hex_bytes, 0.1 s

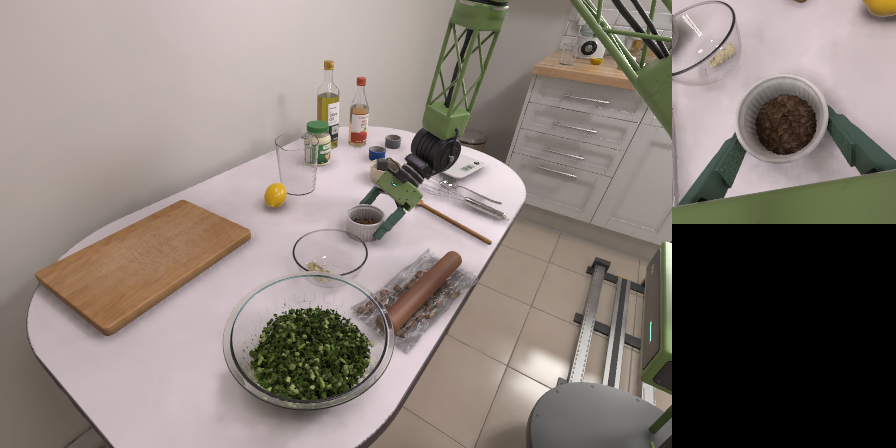R 94 523 766, -64 70 -32, -44 0 90, 91. Base. Camera 545, 2 57 82, 100 -3 0

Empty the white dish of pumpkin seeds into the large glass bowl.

800800800800800800374800800800
